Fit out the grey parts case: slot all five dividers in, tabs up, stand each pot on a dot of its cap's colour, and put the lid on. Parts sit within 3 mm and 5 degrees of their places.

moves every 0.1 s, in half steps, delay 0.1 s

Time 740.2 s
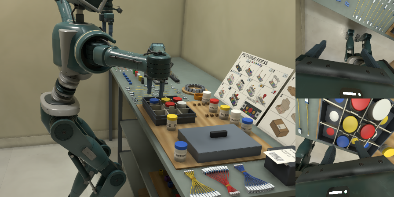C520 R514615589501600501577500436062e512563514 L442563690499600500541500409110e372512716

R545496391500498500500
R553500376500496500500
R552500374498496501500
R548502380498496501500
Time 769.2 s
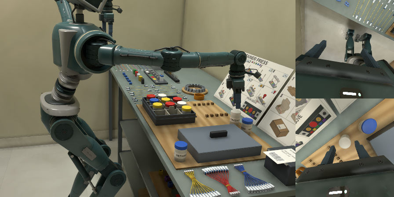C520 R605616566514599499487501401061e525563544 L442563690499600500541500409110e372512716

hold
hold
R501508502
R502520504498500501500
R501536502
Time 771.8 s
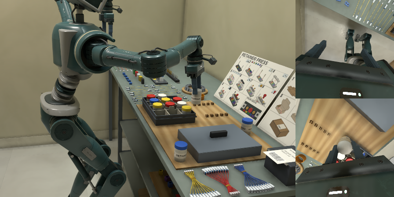C520 R552603566514599494453501412044e505560506 L442563690499600500541500409110e372512716

R399508501501520502500
R428516499502516504500
R460518501
R484516499
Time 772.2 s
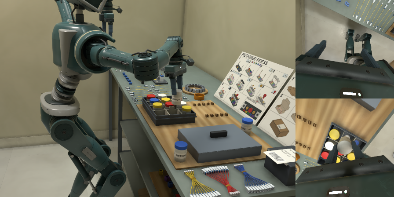C520 R536605566512599493444501417044e500561501 L442563690499600500541500409110e372512716

R496510500
hold
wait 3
R502506499
R502516499
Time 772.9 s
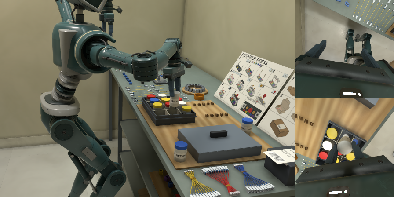C520 R535606566512599493444501417044e500561501 L442563690499600500541500409110e372512716

R502534499
R500548500e499504498
R500556500e502504499
R500558500
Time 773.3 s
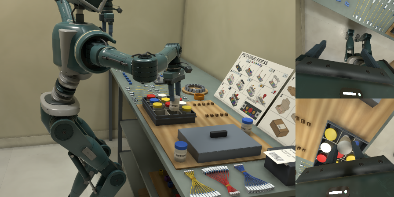C520 R535613566512599493444501417044e499562500 L442563690499600500541500409110e372512716

R500550500
R500538500
R500522500
R500510500500500500511
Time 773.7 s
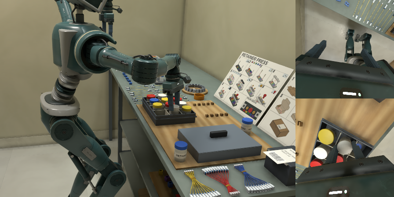C520 R535625566512599493443501417044e500564501 L442563690499600500541500409110e372512716

R500504500
hold
hold
hold
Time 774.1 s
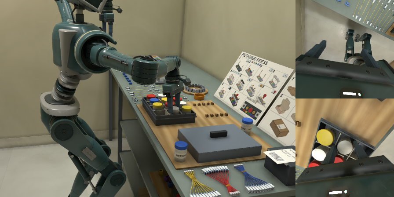C520 R535625566512599493443501418055e500564501 L442563690499600500541500409110e372512716

hold
R500486500
R500472500500500500507
R501454497
R501444488
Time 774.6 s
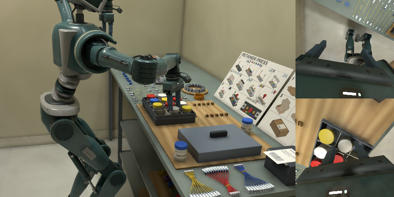C520 R535621566512599493444501417061e499564500 L442563690499600500541500409110e372512716

R499456462501502502500
R499476433502502504500
R501492402503502505500
R500498383503502505500
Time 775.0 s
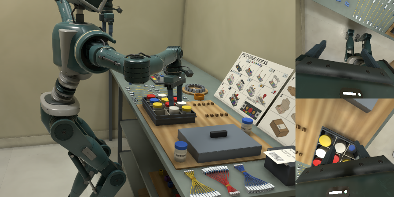C520 R535613556510599494443501418062e493562496 L442563690499600500541500409110e372512716

R500500374503502505500
R500500369502502504500e411502463
R500500369502502504500e423506473
R499500372503502505500e436504481
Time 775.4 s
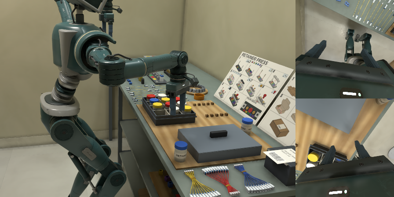C520 R535613525506600497441501419062e469562485 L442563690499600500541500409110e372513716

R499500372503502505500e446502487
R500502374503502505500e460502492
R500502378502502504500e473500496
R500500392502502504500e482502500
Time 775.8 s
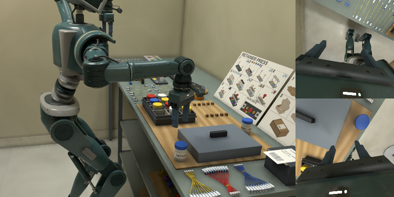C520 R535614498502600499440501420062e460562483 L442563690499600500541500409110e372513716

R500506417
R500512444501500502500
R501514468
R502512487
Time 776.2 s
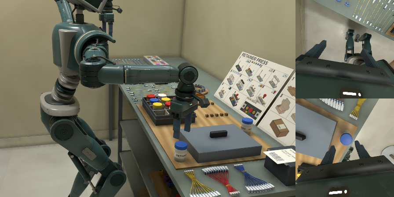C520 R535615484501600501439501420062e458563483 L442563690499600500541500409110e372513716

hold
hold
hold
hold
R500502500
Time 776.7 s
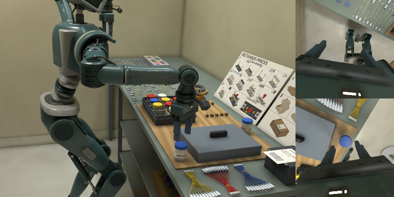C520 R535616484501600500440501420062e459562483 L442563690499600500541500409110e372513716

hold
hold
hold
R499508498
R499520498
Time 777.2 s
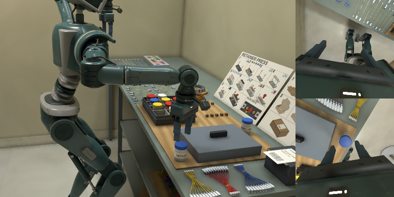C520 R535617484501600500440501420062e459562483 L442563690499600500541500409110e372513716

R499534498
R500542500
R500534500
R500522500500500500479
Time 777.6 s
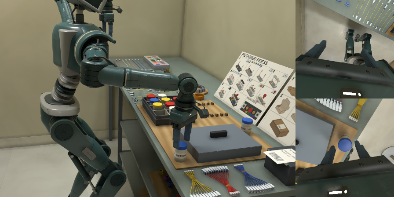C520 R535625484501600500440501420062e459562483 L442563690499600500541500409110e372513716

R500510500
R500506500
R500504500
hold
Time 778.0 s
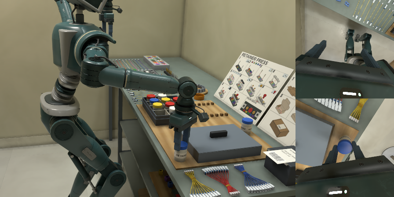C520 R535626484501600500440501420044e459562483 L442563690499600500541500409110e372513716

hold
R500490500500500500496
R499472503
R497440515e494504501
R493412535e495506498
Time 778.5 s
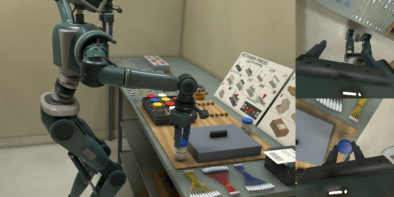C520 R535620485501600500440501420043e458562483 L442563690499600500541500409110e372513716

R489410569e497502499
R483422601500498500500e504502500
R479452624e514500502
R476478632501498502500e524500503
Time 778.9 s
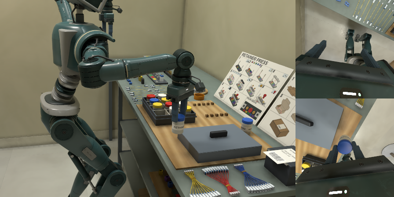C520 R531604504502600500440501420043e459563483 L442563690499600500541500409110e372512716

R475494635501498502500e537498506
R475498635e548498509
R475500635503498501500
R474502637503496501500
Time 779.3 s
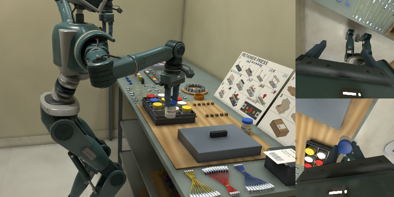C520 R526603533501600500441501419043e469562485 L442563690499600500541500409110e372512716

R475502630
R478502618
R483510592501498502500
R488518567
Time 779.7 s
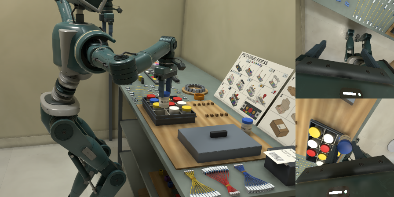C520 R521604557501600500443500418043e486561491 L442563690499600500541500409110e372512716

R494518537
R497514515502500499500
hold
R500502500
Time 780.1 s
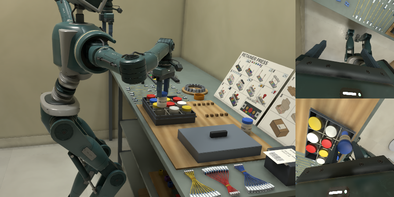C520 R520607562501600500443501418043e490561493 L442563690499600500541500409110e372512716

hold
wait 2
R502506499
R502514499
R501532497
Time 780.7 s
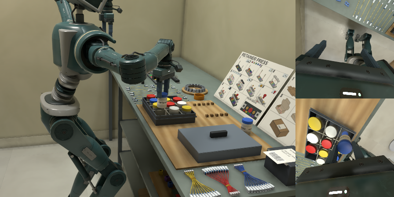C520 R521608562501600501443501418043e490561493 L442563690499600500541500409110e372513716

R499550498
R500558500
R500556500
R500548500
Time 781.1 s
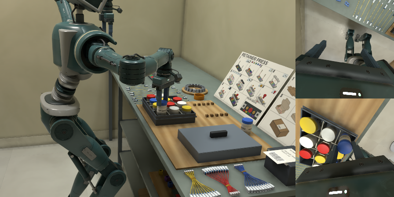C520 R521618562501600500443501418043e489562493 L442563690499600500541500409110e372513716

R500538500
R500522500
R500510500500500500511
hold
